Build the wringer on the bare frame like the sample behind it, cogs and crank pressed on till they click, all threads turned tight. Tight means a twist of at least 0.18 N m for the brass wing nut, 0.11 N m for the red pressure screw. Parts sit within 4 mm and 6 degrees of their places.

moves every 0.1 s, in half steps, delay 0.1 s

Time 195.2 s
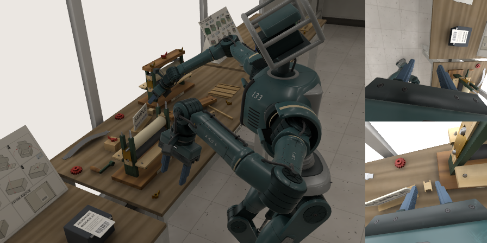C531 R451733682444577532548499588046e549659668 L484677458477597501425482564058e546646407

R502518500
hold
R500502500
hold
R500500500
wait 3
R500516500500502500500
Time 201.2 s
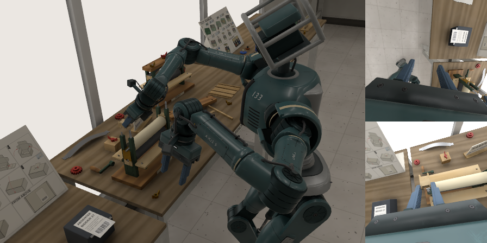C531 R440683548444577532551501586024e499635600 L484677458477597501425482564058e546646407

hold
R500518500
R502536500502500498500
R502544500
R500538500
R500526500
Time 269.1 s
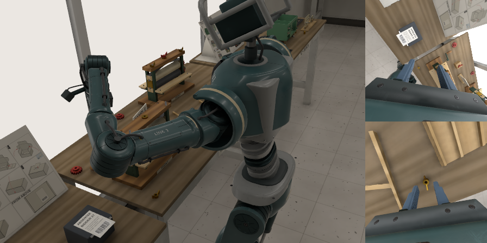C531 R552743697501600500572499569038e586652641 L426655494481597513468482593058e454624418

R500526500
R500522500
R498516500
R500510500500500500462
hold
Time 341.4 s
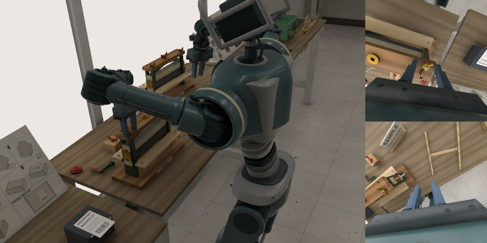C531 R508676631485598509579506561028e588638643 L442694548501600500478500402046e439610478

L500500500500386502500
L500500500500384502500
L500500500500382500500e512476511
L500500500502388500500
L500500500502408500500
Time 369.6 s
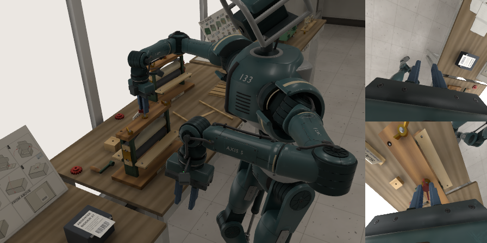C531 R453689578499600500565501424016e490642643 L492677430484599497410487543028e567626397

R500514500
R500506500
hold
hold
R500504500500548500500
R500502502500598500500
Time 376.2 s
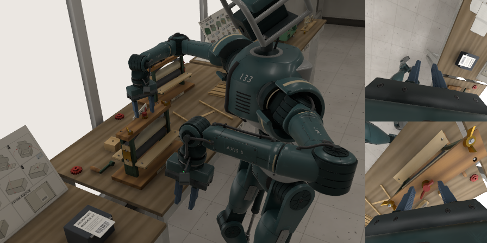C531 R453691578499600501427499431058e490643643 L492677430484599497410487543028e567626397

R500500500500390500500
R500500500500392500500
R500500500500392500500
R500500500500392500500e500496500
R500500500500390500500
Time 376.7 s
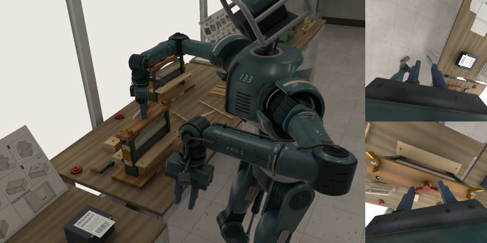C531 R453691578498600500522500402058e491643643 L492677430484599497410487543028e567626397

R500500500500398500500
R500500500500438498500
R500500500500478500460
R500500500500496500460
R500500500500500500460
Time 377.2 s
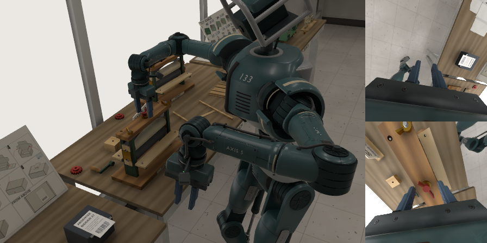C531 R453691578499600500573501432053e491643643 L492677430484599497410487543028e567626397

R500500500500500500460
R500500500500500500460
hold
hold
hold
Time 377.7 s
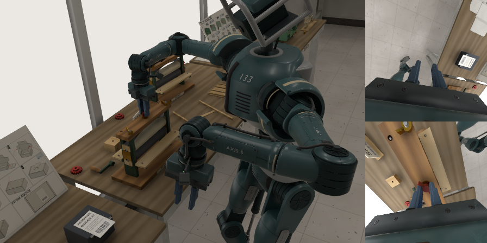C531 R453691578499600500573500432017e490643643 L492677430484599497410487543028e567626397

R500500500500508500500
R500500500500546500500
R500500500500588500500
R500500500500606500500e500496500
R500500500500608500500
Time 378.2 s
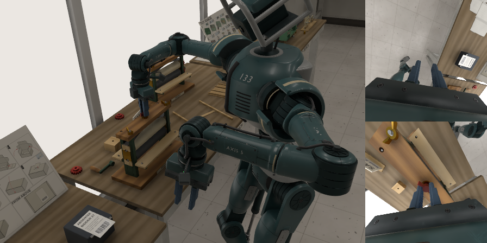C531 R453691578499600500537500407016e490643643 L492677430484599497410487543028e567626397

R500500502500608500500
R500500502500608500500
R500500502500610500500
R500500502500612500500
R500500502500610500500e502494502
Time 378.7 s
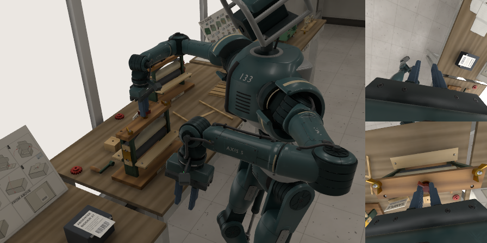C531 R453691577498600500440499420016e490643643 L492677430484599497410487543028e567626397

R500500502500610500500
R501500504500610500500
R501500504500610500500
R501500504500610498500
R502500502500608498500
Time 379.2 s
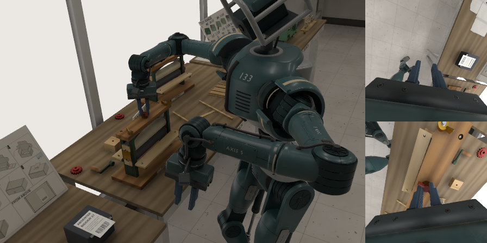C531 R453691577498600500401498512016e490643642 L492677430484599497410487542028e567625397

R504500503500610500500
R504500503500610498500
R504500503500610498500e500492502
R504500503500610498500
R504500503500608498500
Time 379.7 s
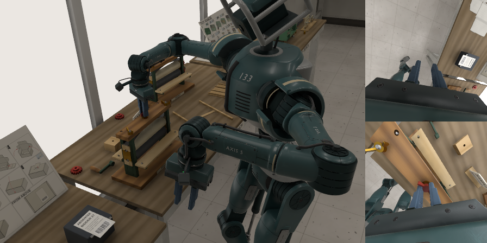C531 R453691577499600500459499591016e490643642 L492677430484599497410487542028e567626397

R504500501500610498500
R504500501500610498500
R504500501500610498500
R504500501500608498500
R504500501498610500500
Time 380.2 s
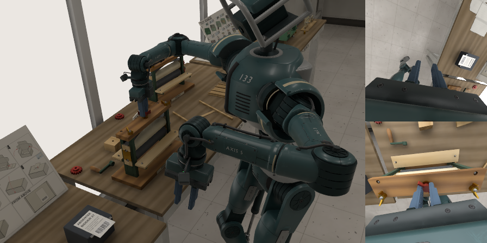C531 R453691578499600501558500582016e490644642 L492677430484599497410487543028e567626397

R504500501498612500500
R502500498500610498500
R502500498500610498500e500498500
R502500498498602500500
R502500498498564500500
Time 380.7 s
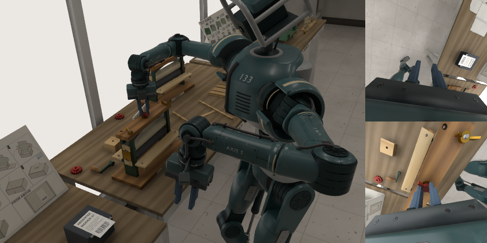C531 R453691578499600500600501492016e490644643 L492677430484599497410487543028e567625397

R500500498500522500540
R500500498500502500540
R500500500498500500535
hold
R500500502500500500500
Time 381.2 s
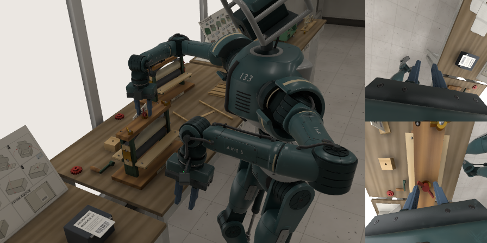C531 R453691578499600500596501473045e491644643 L492677430484599497410487543028e567625397

R500500500
R500500500500492500500
R500500500500454500500
R500500500500420500500
R500500500500440500500
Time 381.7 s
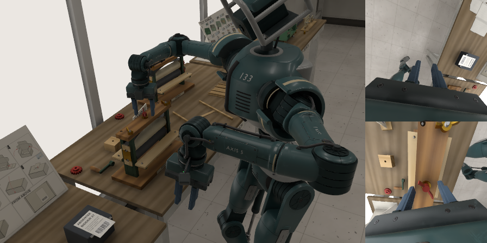C531 R453691578499600500600501496057e490644643 L492677430484599497410487543028e567625397

hold
hold
hold
R500500500500454500500
R500500500500408500500
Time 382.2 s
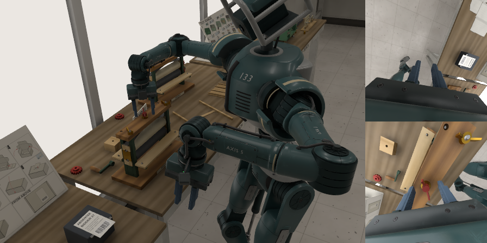C531 R453691578499600500598501520057e490644643 L492677430484599497410487543028e567625397

R500500498500394500500e498494500
R500500500500392500500
R500500500500392500500
R500500500500390500500
R500500500500390500500
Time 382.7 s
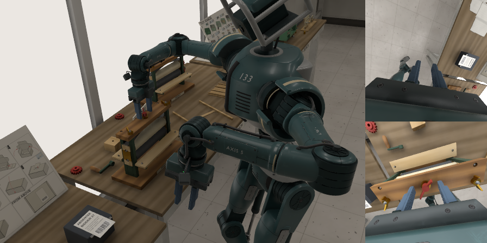C531 R453691578500600500536500593057e490644642 L492677430484599497410487543028e567625397

R500500500500390500500
R500500500500390500500e500492502
R500500500500390500500
R500498500500392500500
R500498500498392500500
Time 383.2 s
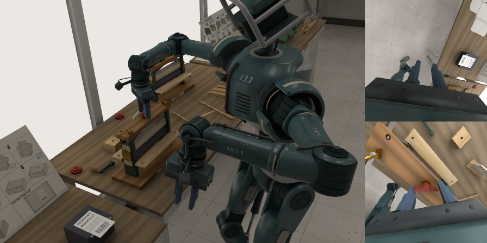C531 R453691578499600501437499578057e490643642 L492677430484599497410487543028e567626397

R500500500498392500500
R502502500500390500500
R500502500500392500500
R500500500500390500500e502492502
R500500500500390500500
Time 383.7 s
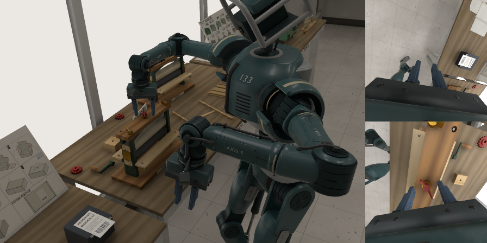C531 R453691578499600501401499486057e490643643 L492677430484599497410487543028e567626397

R500500500500390500500
R500500500500392500500
R500500500500392500500
R500500500500390500500
R500500500500390500500
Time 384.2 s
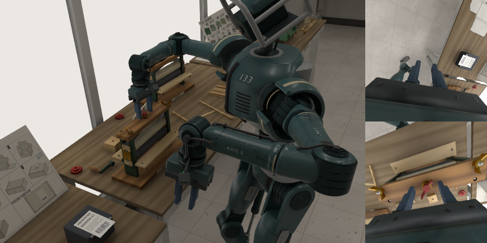C531 R453691578499600500461500408057e490643643 L492677430484599497410487543028e567626397

R500500500500390500500
R500500500500390500500e500494500
R500500500500390500500
R500500500500400500500
R500500500500436500500
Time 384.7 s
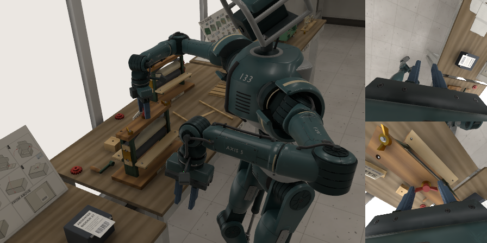C531 R453691578499600500559500419057e491643643 L492677430484599497410487543028e567626397

R500500500500476500460
R500500500500496500460
R500500500500502500460
R500500500500502500460
R500500500500500500464
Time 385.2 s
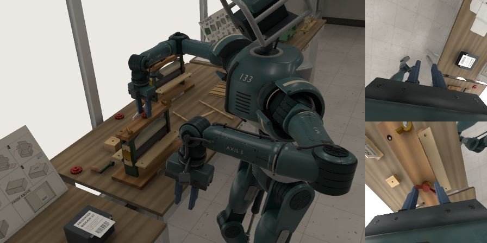C531 R453691578499600500573500432032e491643643 L492677430484599497410487543028e567626397

hold
hold
hold
R500500500500508500500
R500500500500546500500
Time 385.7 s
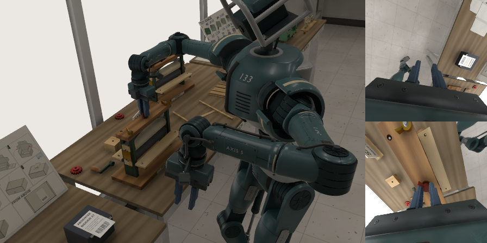C531 R453691578499600499573500431016e491643643 L492677430484599497410487543028e567626397

R500500500500588500500
R500500500500604500500
R502500502500608500500e500494500
R502500502500610500500
R502500502500610498500
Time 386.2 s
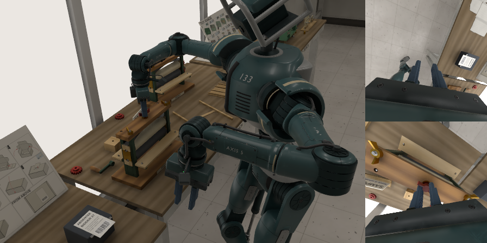C531 R453691578498600500496500400016e491642643 L492677430484599497410487542028e567626397

R502500502500608498500
R502500502500610500500
R502500502500612500500
R502500502500610498500
R502500502500608498500
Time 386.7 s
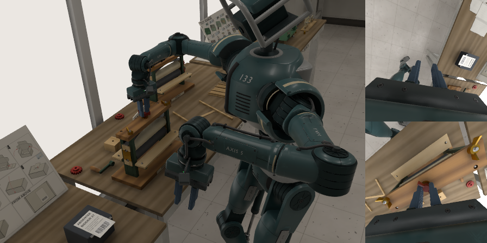C531 R453691577498600500412499452016e490643643 L492677430484599497410487543028e567626397

R502500502500610500500e500494500
R502500502500608500500
R502500502500608498500
R502500502500610498500
R502500502500612500500
